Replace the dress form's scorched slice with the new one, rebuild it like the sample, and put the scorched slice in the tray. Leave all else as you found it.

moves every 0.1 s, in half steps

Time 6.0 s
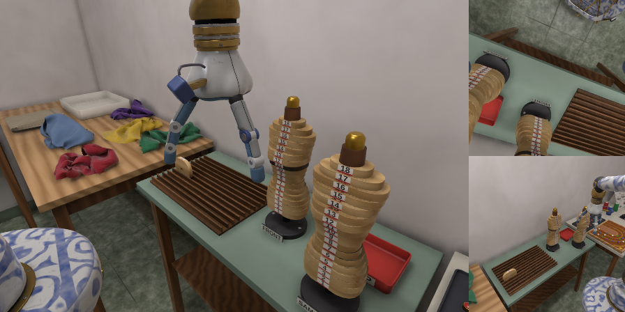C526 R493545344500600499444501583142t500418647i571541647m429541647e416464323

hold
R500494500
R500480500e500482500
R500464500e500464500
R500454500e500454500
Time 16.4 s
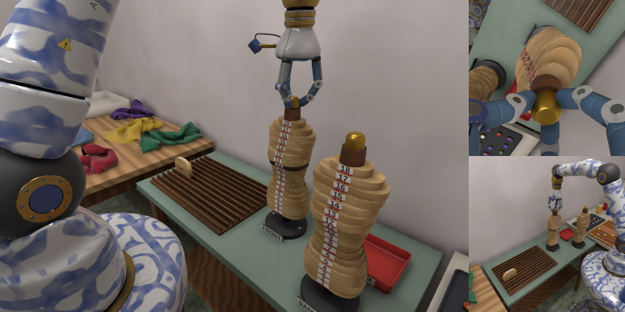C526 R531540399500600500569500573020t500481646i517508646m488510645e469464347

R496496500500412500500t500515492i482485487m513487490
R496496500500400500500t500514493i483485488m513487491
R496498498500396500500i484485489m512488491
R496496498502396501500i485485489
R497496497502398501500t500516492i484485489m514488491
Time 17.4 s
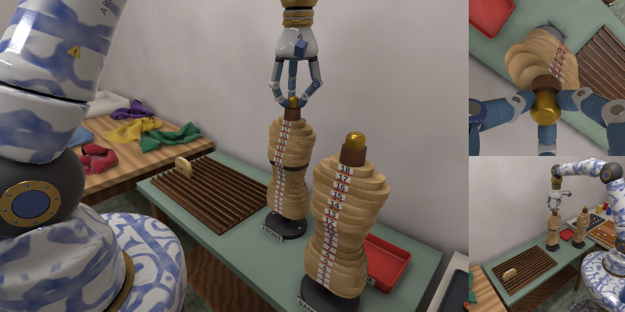C526 R530540400500600500415500553020t500480646i516508645m486509645e474464341

R502498496503398499500
R502496496502398501500
R501496498500398500500t500508497i492492495m507494496
R503498499501398498500t500501500i500500501m501500500
R503498499501444498500t500499500i501500500m499500500
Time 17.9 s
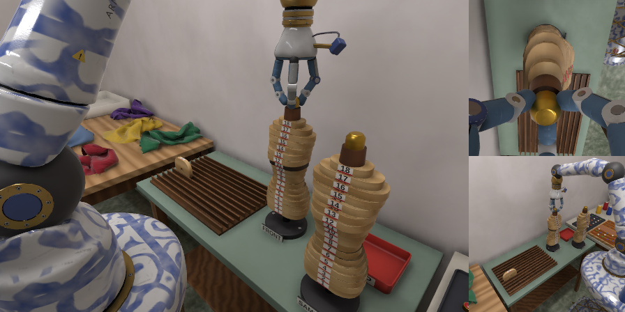C526 R530540399500600500407500465022t500480646i516510646m485509646e477464338

R503498499500528500500t500498500i502500500m499501500
R502498501499590502500t500498499i502500499m499500499
R500498500500612500500t500497499i502501499m498500499
R500500500500614500500t500493500i507504500m492503500
R500498500500614500500i508505501m491504501e484498517
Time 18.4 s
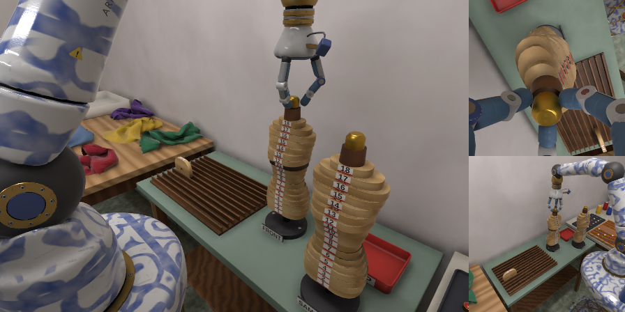C526 R530540399500600500404500528030t500475646i520511645m481511646e475464340

R500498500499614502500i506504501
R499498502499614502500m497502501
R500500500500614500500
R500500500498614499500
R500498500499616502500
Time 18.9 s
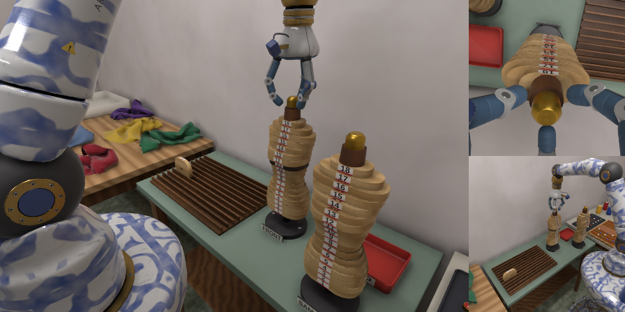C526 R530540399500600500476500597043t500471646i525515646m474515647e472464344

R500498500499614502500
R501500498499614502500
R500500500500614500500
R500500500498614499500
R500498500499614502500
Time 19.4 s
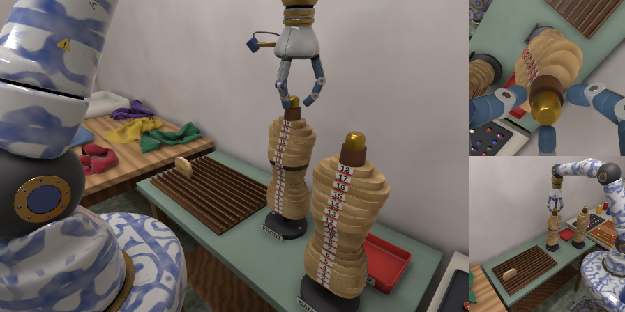C526 R530540399500600500571500570043t500471646i525515646m474515647e469464346

R500498500499614502500
R500500500499614502500
R498500499498614499500
R500500500498612499500
R501498498500614500500
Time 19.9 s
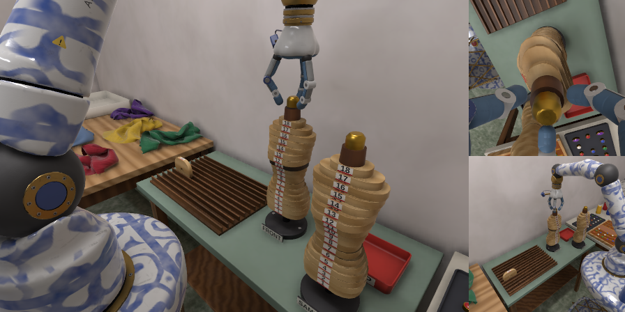C526 R530540399500600500597500475043t500471646i525515646m474515647e467465350

R500498500500614500500e486504518
R500500500499614502500
R499500502499614502500
R500500500500614500500
R500498500500614500500
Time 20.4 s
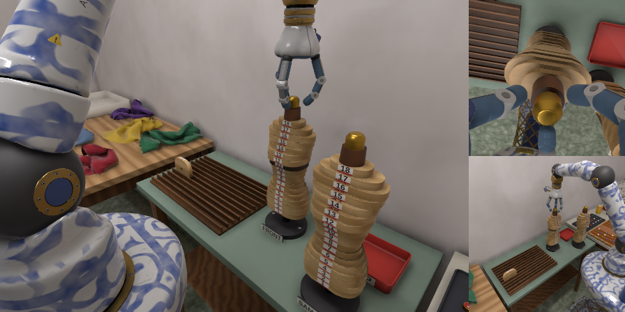C526 R530539399500600500527500404043t500471646i525515646m474515647e463466354

R501498498497614501500t500504500i496497500m505497499
R500500500497614501500t500510500i491495500
R500500500500590500500
R500500500500546500500t500504500i496498500m504497500
Rt500502500i497498500m504498500
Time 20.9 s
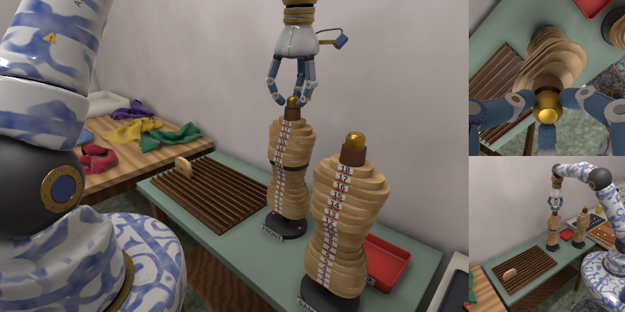C526 R530539399500600500448500414028t500480646i519511647m479512646e461467357

R500500500t500499500i500500499m503498500
Rt500504499i494497498m505497498
R498498499500474500500t500509496i487492493m511493494
R500500500500432500500t500512495i484491492m514492493
R500498500501398498500t500513494i483490491m515492492
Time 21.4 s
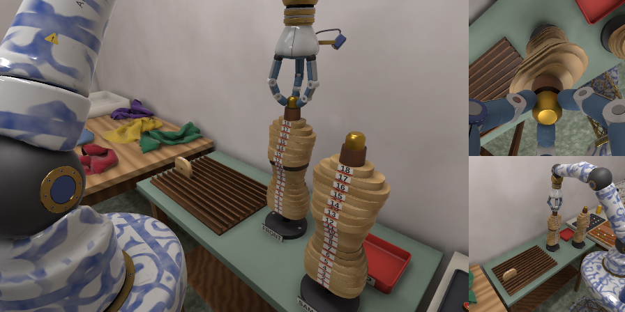C526 R530540399500600500468500405022t500481646i517510646m482509645e462467356

R500496500503386499500t500513494i482489490m517492491
R498496499503386499500t500514493i481488488m519491489
R500496500501386498500t500515492i479487487m520490488
R500496500501386498500t500516492i478486486m522489488
R500496500500384500500t500517491m522489487
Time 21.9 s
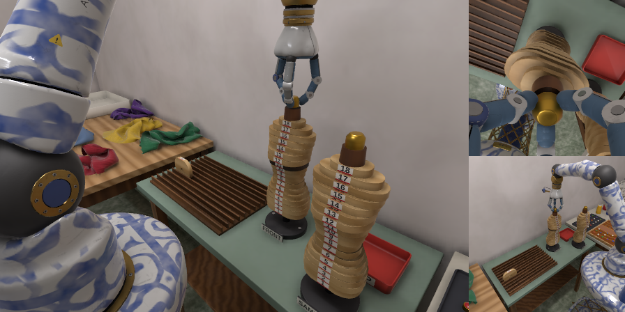C526 R530540399500600500564500424021t500482645i516509646m483509645e465465352

R501496498502386501500
R500496500503386499500m522490488
R500496500503386499500t500516492i479487486
R500496500500386500500
R500496500500386500500e505500493
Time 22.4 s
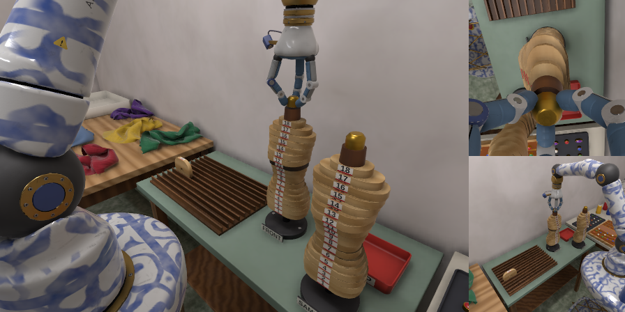C526 R530540399500600500598500517021t500482646i516509646m483509645e468464348

R500496500503386499500i479488487m521491489
R500496500503386499500
R500496500500386500500
R500496500500386500500
R500496500502386501500t500515492m520492489
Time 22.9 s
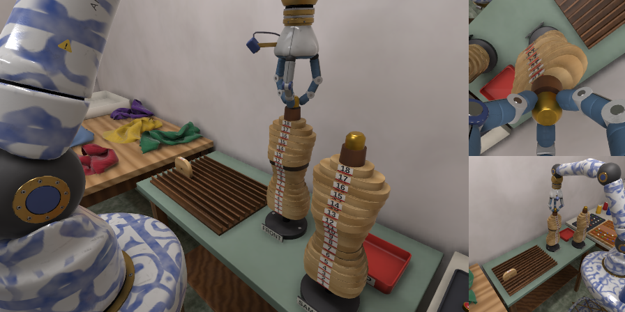C526 R530540399500600500536500593021t500482646i516509646m483509645e470464345

R500496500502386501500i479488487
R499496502501386498500
R499496502501386498500
R500494500502386501500t500516492
R499496502502386501500
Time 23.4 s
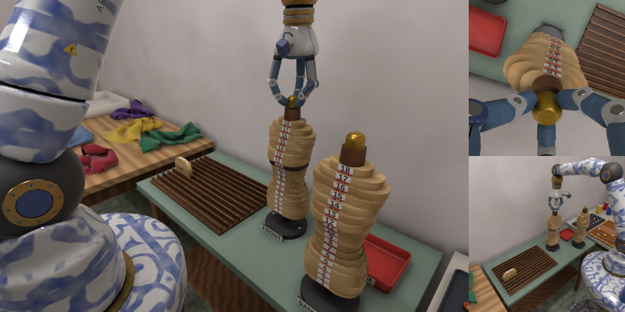C526 R531540399500600500438500579021t500482645i517509646m483509645e473464342

R499496502500384500500i477488486m520491489
R497494501500386500500
R498496499500386500500
R498496499502386501500t500508496i488494494m510495495
R498494499500386500500t500499500i500499500m501500500
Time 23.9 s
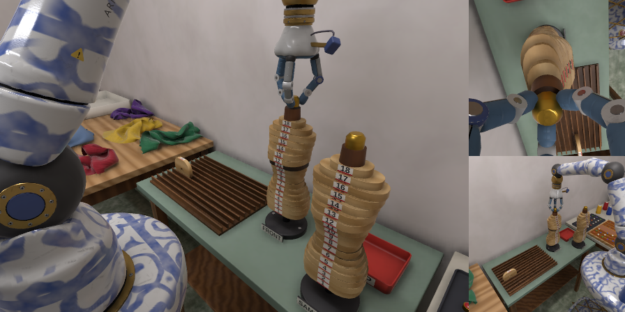C526 R531539399500600500401500487021t500482645i517509646m483509645e476464339

R498496499500434500500i501500500m499501500
R498496499500524500500t500499500i501501500m499501500
R498498499500588500500t500499499i501501499m499501499
R500498500500612500500t500498499i502501499m498501499
R500500500500616500500t500493500i507505500m494504501
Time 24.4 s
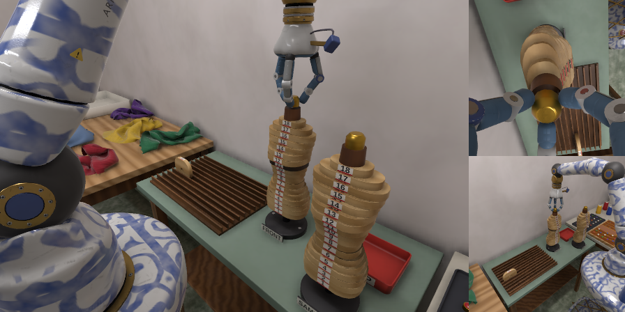C526 R530539399500600500400500508027t500478645i519510646m481511645e476464340

R500500500499616502500t500492501m494504501
R500500500499614502500t500494501
R500500500499614502500m497501501
R500500500498614499500
R500500500498614499500
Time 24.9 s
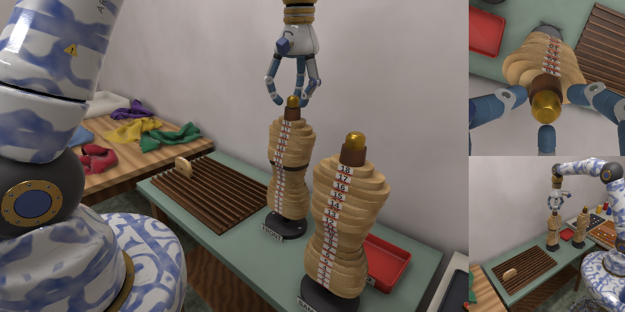C526 R530539399500600500456500590042t500471646i526515647m475514646e473464342

R500500500499614502500
R500498500499614502500e485500515
R500498500499614502500
R500500500500616500500
R501500498498614499500
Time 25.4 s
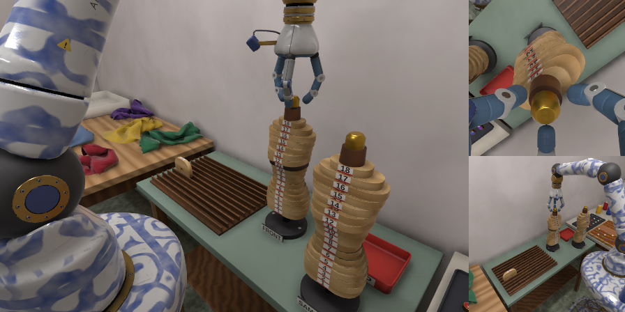C526 R530539399500600500555500583043t500471646i526515647m474514647e470464346

R500500500499614502500
R500500500499614502500
R500500500500616500500
R500500500498612499500
R498500499499614502500
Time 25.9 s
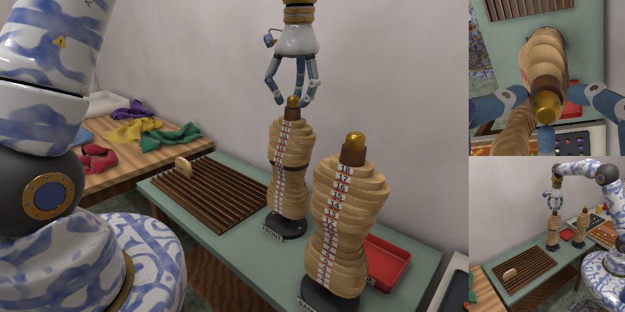C526 R530539399500600500600500495043t500471646i526515647m474514647e467464349

R500500500499614502500
R500498500500614500500
R500498500498614499500
R500500500497614501500
R500500500499614502500e484508521
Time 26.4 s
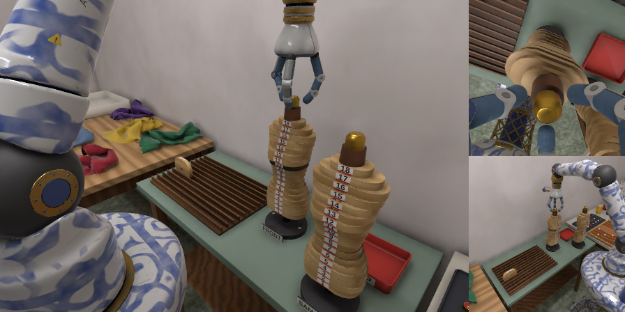C526 R530539399500600500546500411043t500471646i526515647m474514647e464466353

R500500500500614500500
R500500500498614499500t500505500i495497500m505498500
R501500498497614501500t500510500i491495500m509495500
R500500500499590502500t500509497i487493495m513493495
R500498500500546500500t500501500i499499500m501499500
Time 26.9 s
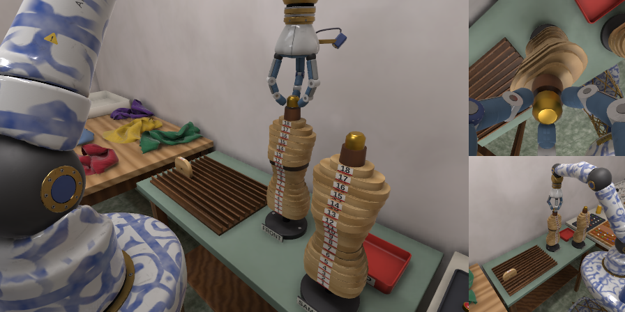C526 R530539399500600500453500412026t500479646i519511646m481511646e461467357

R500500500t500502501i501500501m499501501
Rt500510497i485492494m514492494
Rt500525486i468482478m531482478
Rt500529482i463479471m536479471
Rt500522487i470484478m529483479
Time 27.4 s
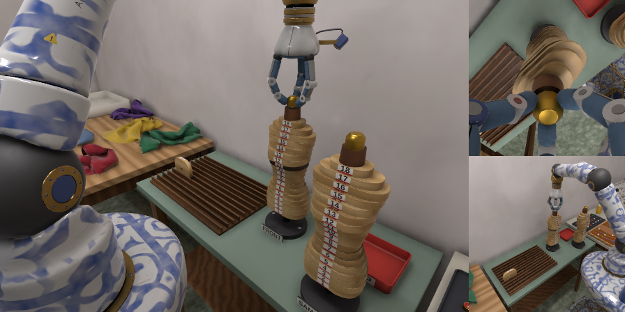C526 R530539399500600500448500415021t500483645i517509646m484509645e461468358

R501496498t500516492i476487485m522487486
Rt500514493i478488487m521488488
Rt500513493i479488487m520488488
Rt500513494i480489488m519489489
Rt500513494i481489489
R501498498500492500500i482490490m518490490
R501498498500454500500t500512494
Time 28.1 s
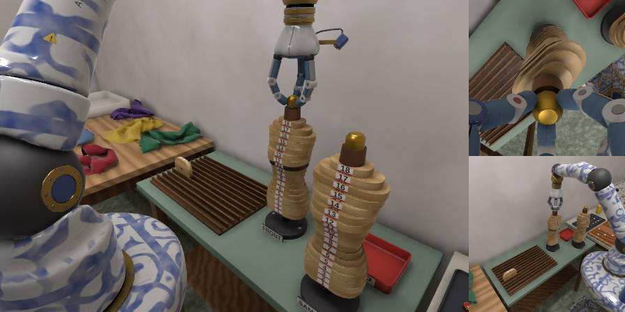C526 R530539399500600500450500413022t500482645i517509646m483509646e461468358

R500498500501412498500
R500498500501390498500t500514493i481488488m520491488
R501496498501386498500t500515493i479487487m523489487
R503496499500386500500t500517491i477486485m525488485
R501496498502386501500
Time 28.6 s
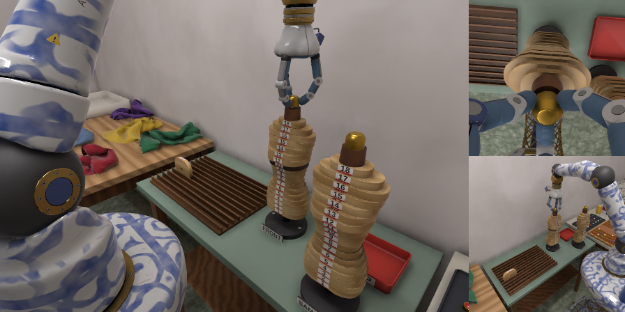C526 R530539399500600500538500408021t500481645i516509646m483508646e464466353

R500496500502386501500i478486485m525489485
R500496500501386498500
R500496500501386498500
R502496501503386499500
R503496499502386501500
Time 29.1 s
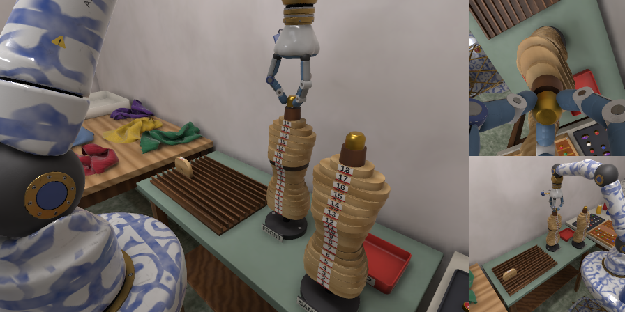C526 R530539399500600500599500486021t500481645i516509646m483508646e467465349

R503496499501386498500
R500496500501386498500
R500496500502384501500m524490486
R500496500502384501500
R500496500501386498500
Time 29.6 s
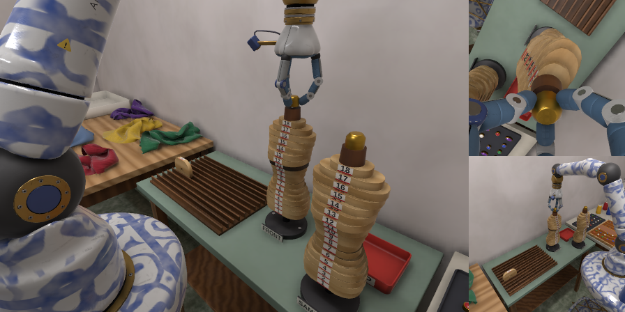C526 R531539399500600500563500578021t500481645i517509646m484508645e470464346

R500496500501386498500
R500496500500386500500
R500496500502386501500
R500496500502386501500i478485485
R500496500501386498500
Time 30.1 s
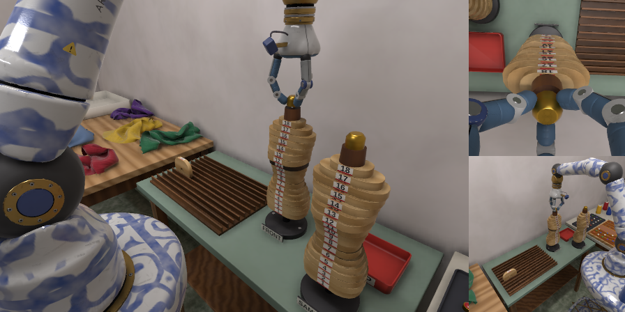C526 R531539399500600500465500594021t500481645i517509646m484508645e473464343

R500496500501386498500
R500496500500384500500
R501496498500386500500e507502494
R501496498502386501500
R499496497502386501500t500513494i482489489m518491490
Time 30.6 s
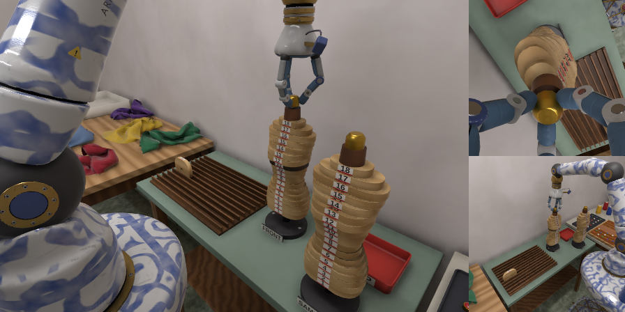C526 R531539399500600500402500518021t500481645i517508646m484509645e475464340

R501496498500386500500t500504498i494496497m506497497
R501496498501400498500t500499500i501500500m500501500
R501496498500478500500t500499500i501500500m500501500
R501498498500560500500t500498500i502500500m499501500
R500500500499606502500t500498500i502501500
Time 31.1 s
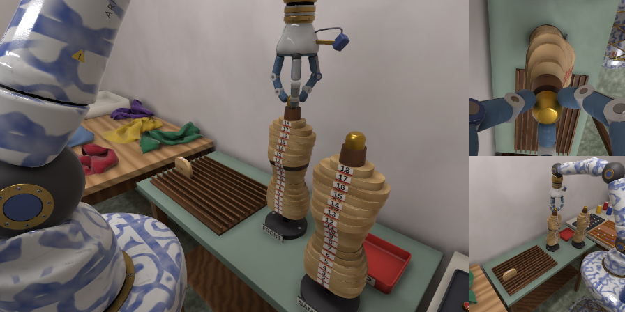C526 R531539399500600500403500478026t500479645i519509646m481511647e476464339

R498500499500614500500t500494500i506504500m495502499
R500500500500614500500t500493501i506505500m493504500
R500500500499614502500t500494501
R499498502499614502500t500496501
R500500500497616501500
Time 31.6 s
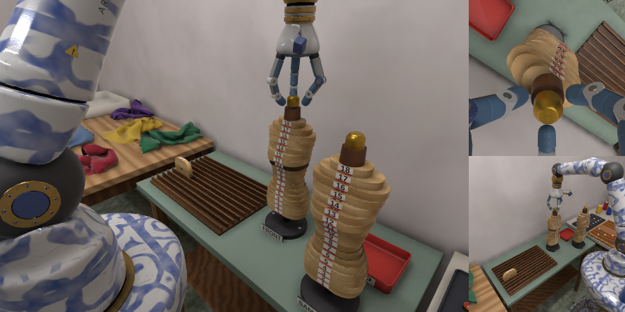C526 R531539399500600500431500572041t500472646i525514646m475515646e474464342

R498500499497614501500
R500500500500614500500
R500498500500614500500
R500498500499614502500
R500500500499616502500
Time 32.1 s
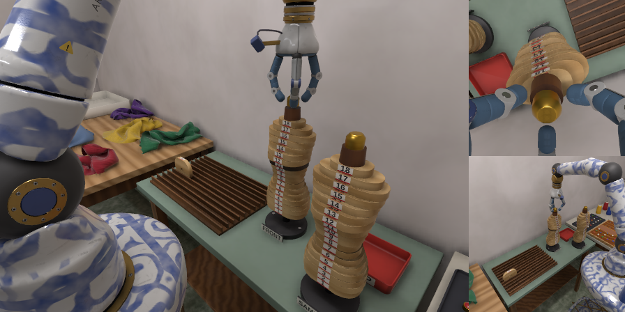C526 R530538399500600500527500596043t500471647i526514646m474515646e471464344

R500500500500614500500
R500500500500614500500
R500500500499614502500e486502518
R500500500499616502500
R500500500497614501500
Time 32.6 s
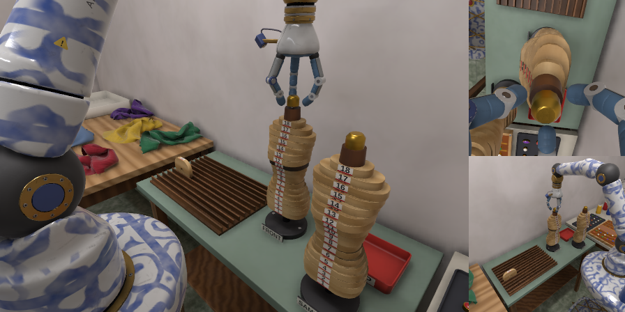C526 R531539399500600500597500525043t500471647i526514646m474515646e468464348

R501500498497614501500
R500500500500614500500
R500498500500614500500
R500498500500614500500
R500500500499614502500
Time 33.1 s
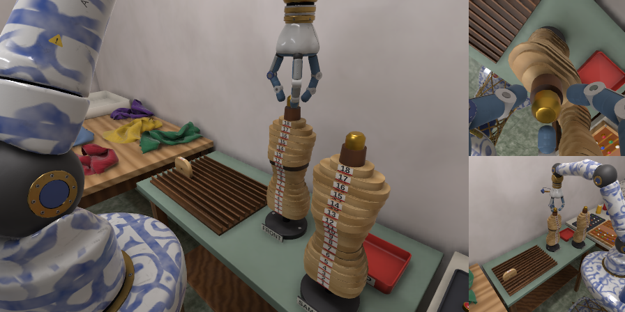C526 R531538399500600500571500430043t500471647i526514646m474515646e465465352

R500500500497614501500
R500500500497614501500
R500500500500614500500t500503500i498499500m502499500
R500500500500614500500t500508500i493497500m507496500
R500500500497606501500t500503499i496498499m504498499
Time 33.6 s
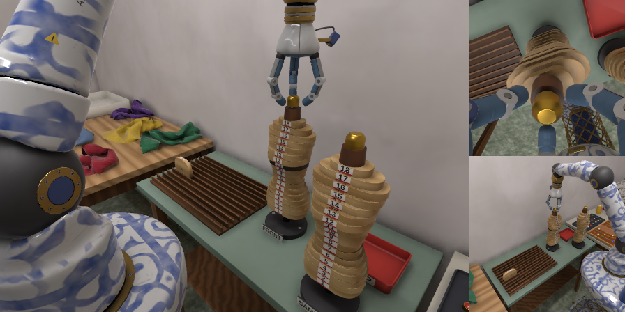C526 R531539399500600501476501403038t500474647i524513646m476514646e462467355

R500500500497568501500t500516494i480489491m520488491
R500500500500526500500t500503500i498499500m502499500
Ri502501502m498501502
Rt500505498i490495496m510494496
R500500500500492500500t500521488i472484481m528484481
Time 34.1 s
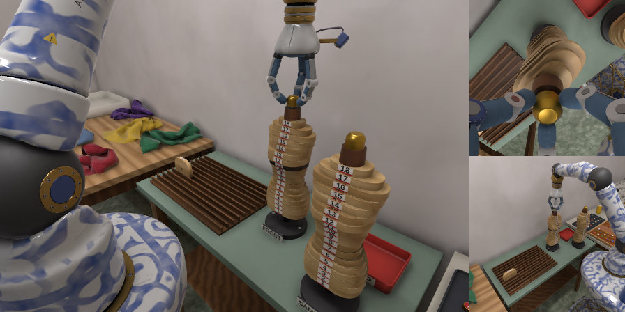C526 R530539399500600500448500415025t500480646i518510646m482511646e461467357

R500500500500454500500t500534476i459477463m541476463
R500498500501412498500t500531480i463479468m538479467
R500496500501390498500t500529481i464480470m537479469
R500496500501386498500t500528482i465480471m537480470
R501496498502386501500i466480472
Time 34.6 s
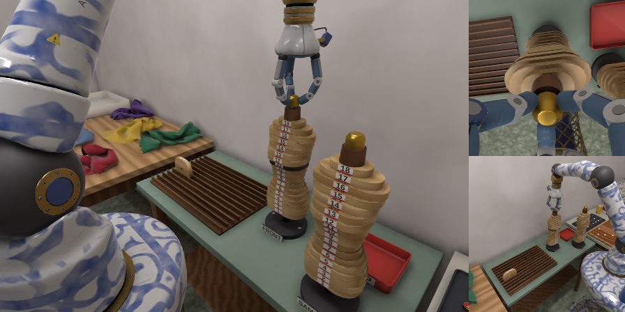C526 R531539399500600500519500402020t500483644i515509644m483509645e464466354

R501496498502386501500t500527483m536480471
R501496498501386498500m536481471e507496490
R501496498501384498500i467481473
R501496498503386499500m536481472
R501496498502386501500
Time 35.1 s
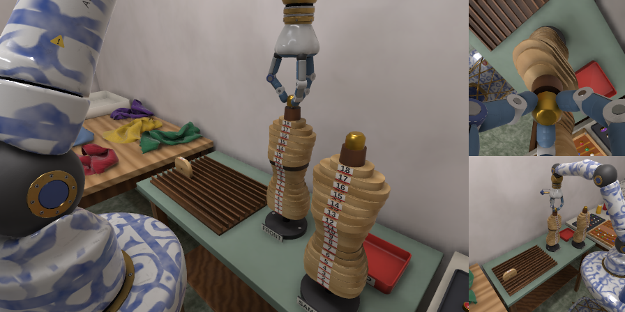C526 R530539399500600500594500466020t500482644i516509644m483509645e466465350

R501496498503386499500
R503496499501386498500
R503496499501386498500
R503496499500386500500
R503496499502386501500t500527484i467481474m534481473
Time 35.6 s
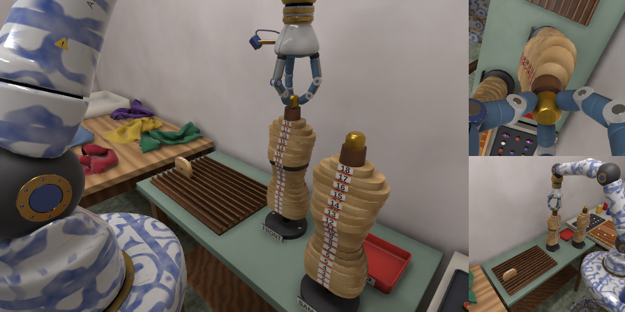C526 R530539399500600500578500563020t500482644i516509645m483509645e469464347

R502496501502384501500
R502496501500386500500
R502496501501386498500
R502496501503386499500t500526484i467482474m533482474
R500496500502386501500
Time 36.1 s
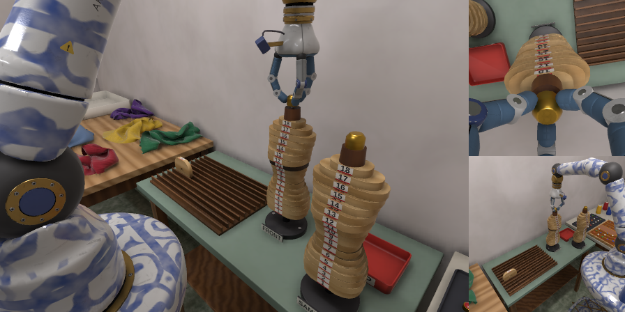C526 R530539399500600500485500599021t500482645i517508645m484509645e472464343

R502496501500386500500t500525485i468483475m532482475
R500496500500386500500
R500496500501386498500
R500496500502386501500
R500496500502386501500
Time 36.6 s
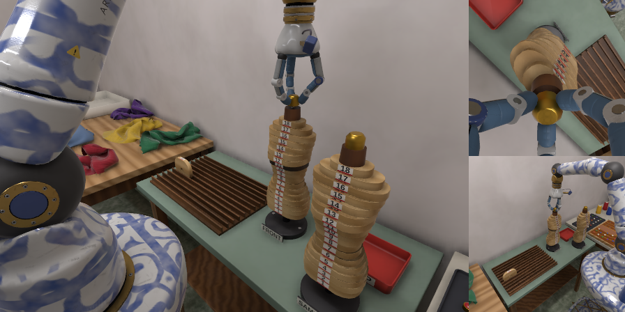C526 R531539399500600500407500538021t500482645i516509645m483509645e475464340

R500496500500386500500t500519490i475486483m526486483
R500496500501384498500t500507497i491495496m510495496
R500496500503400499500t500499500i501500500m500501500
R500498500502476501500t500499500i501500500m499500500
R500498500500562500500t500498499i501500499m499501499
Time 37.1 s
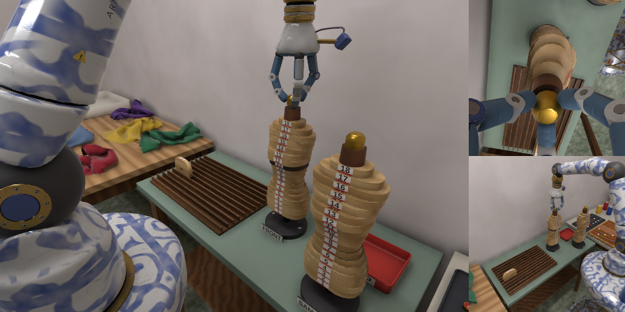C526 R531538399500600501408500461025t500480645i518510646m481511646e477464338

R500500500497606501500t500498499i501501499m499500499
R498500499499614502500t500494500i504504500m495502500e484498517
R500500500500614500500t500493502i506505501m493504501
R500498500498616499500t500494502
R500498500497616501500m497502501
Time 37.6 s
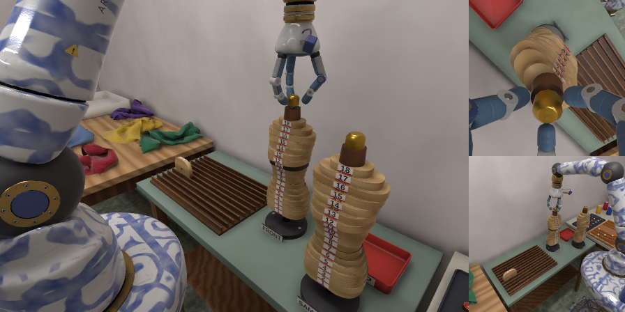C526 R531538399500600500417500557039t500473646i524514646m476514646e474464341

R500500500499614502500t500498501
R500500500500612500500
R500500500500614500500
R500500500500616500500t500499500
R500500500499614502500
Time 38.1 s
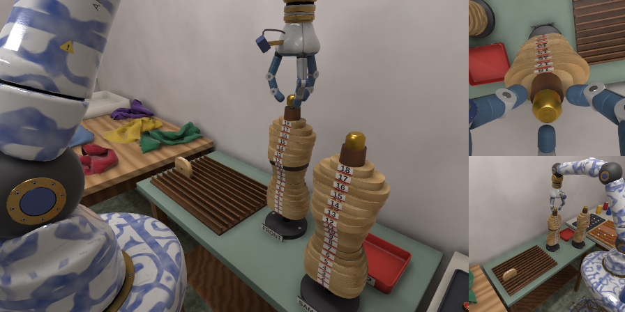C526 R531538399500600500506500600042t500471647i525514646m475514647e471464344

R501498498499614502500
R500500500499614502500
R500500500498614499500
R500500500498616499500
R500500500499616502500
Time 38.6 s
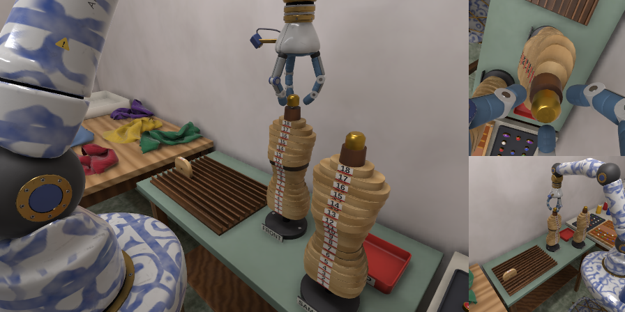C526 R531538399500600500589500545042t500470647i525514646m475514647e469464347

R500500500499614502500
R500500500500614500500
R500498500500614500500
R501498498500614500500
R500500500499614502500e485506520
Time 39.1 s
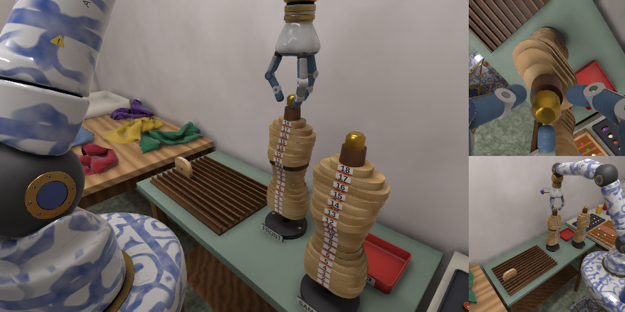C526 R531538399500600500584500446042t500470647i525514646m475514647e466465350

R500500500499614502500
R500500500497614501500
R501500498498614499500
R500500500498614499500t500503500i499499501m502499500
R497500501500614500500t500509500i494497501m507496500
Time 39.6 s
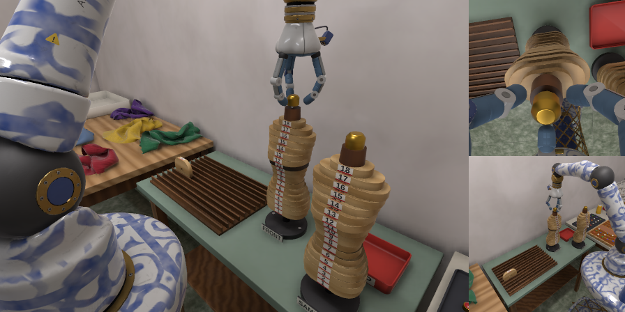C526 R531538399500600500497500400042t500471647i525514646m475514647e462466355

R500500500499606502500t500504499i496498499m505498499
R500500500499568502500t500517493i479488490m521488490
R500500500500526500500t500503500i497498500m502499500
Ri502501502m497501502
R500498500500500500500t500507497i489494495m512493494
